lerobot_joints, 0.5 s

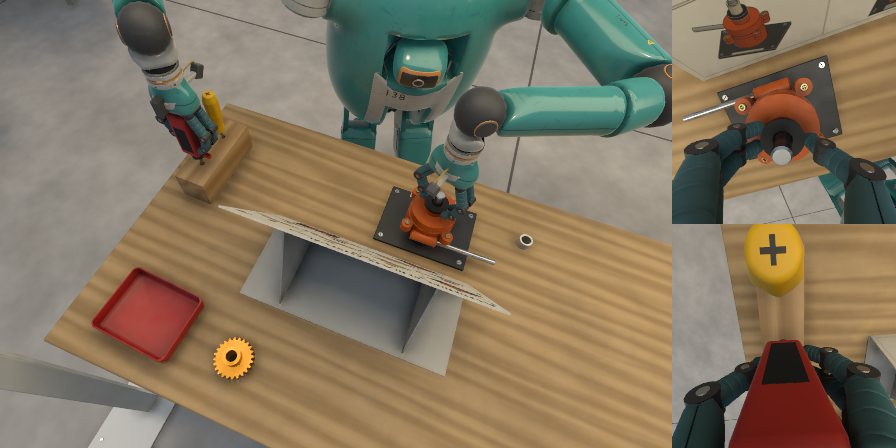R joints 106 129 -95 127 102 -79 -47, 286 -477 144, 1 0 -100, 42 91 1, 35, tips 0 -26 145, 12 26 147, -12 26 147. L joints 101 39 -70 106 -90 92 -47, 418 11 105, 0 0 -100, -71 -71 0, 42, tips 0 30 146, 12 -29 147, -12 -30 147. Torso joints 444. Base. Camera 821 -228 727, -50 5 -87, 4 100 3
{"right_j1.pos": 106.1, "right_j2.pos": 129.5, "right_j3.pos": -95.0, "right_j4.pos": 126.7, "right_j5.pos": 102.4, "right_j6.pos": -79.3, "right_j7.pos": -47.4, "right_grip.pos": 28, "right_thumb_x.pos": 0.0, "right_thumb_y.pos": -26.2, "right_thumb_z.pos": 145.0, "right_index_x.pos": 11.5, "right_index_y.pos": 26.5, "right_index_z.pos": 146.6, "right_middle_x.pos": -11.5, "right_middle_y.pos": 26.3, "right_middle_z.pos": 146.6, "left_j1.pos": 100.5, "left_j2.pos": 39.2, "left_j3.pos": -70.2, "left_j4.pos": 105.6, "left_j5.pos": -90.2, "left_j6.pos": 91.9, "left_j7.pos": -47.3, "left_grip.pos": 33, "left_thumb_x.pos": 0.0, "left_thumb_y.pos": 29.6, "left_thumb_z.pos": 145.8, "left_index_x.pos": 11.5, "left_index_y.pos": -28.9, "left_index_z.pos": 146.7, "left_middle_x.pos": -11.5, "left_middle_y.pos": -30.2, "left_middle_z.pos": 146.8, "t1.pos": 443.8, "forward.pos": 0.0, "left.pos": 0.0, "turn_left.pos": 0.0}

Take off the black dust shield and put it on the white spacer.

{"right_j1.pos": 106.1, "right_j2.pos": 129.5, "right_j3.pos": -95.0, "right_j4.pos": 126.7, "right_j5.pos": 102.4, "right_j6.pos": -79.3, "right_j7.pos": -47.4, "right_grip.pos": 16, "right_thumb_x.pos": 0.0, "right_thumb_y.pos": 5.5, "right_thumb_z.pos": 131.2, "right_index_x.pos": 11.5, "right_index_y.pos": 0.5, "right_index_z.pos": 137.7, "right_middle_x.pos": -11.5, "right_middle_y.pos": 0.4, "right_middle_z.pos": 137.6, "left_j1.pos": 101.4, "left_j2.pos": 39.4, "left_j3.pos": -69.6, "left_j4.pos": 105.6, "left_j5.pos": -89.2, "left_j6.pos": 92.7, "left_j7.pos": -47.2, "left_grip.pos": 20, "left_thumb_x.pos": 0.0, "left_thumb_y.pos": 18.6, "left_thumb_z.pos": 142.6, "left_index_x.pos": 11.5, "left_index_y.pos": -21.0, "left_index_z.pos": 144.6, "left_middle_x.pos": -11.5, "left_middle_y.pos": -20.0, "left_middle_z.pos": 144.8, "t1.pos": 443.8, "forward.pos": 0.0, "left.pos": 0.2, "turn_left.pos": 0.0}
